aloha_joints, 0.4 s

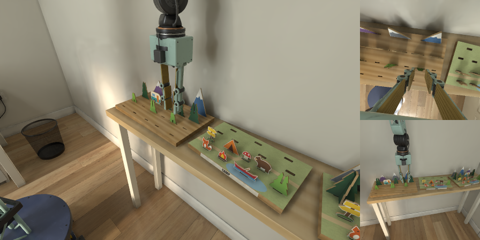R joints -29 58 106 -2 16 -29, 688 359 859, 0 -1 -100, 86 -51 1, 37. Torso joints 307. Camera 845 -232 1184, -18 82 -54, 98 21 0
[-0.504, 1.019, 1.846, -0.028, 0.276, -0.502, 0.21, 0.307]

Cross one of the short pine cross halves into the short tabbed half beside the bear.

[-0.501, 1.024, 1.844, -0.006, 0.273, -0.523, 0.21, 0.307]
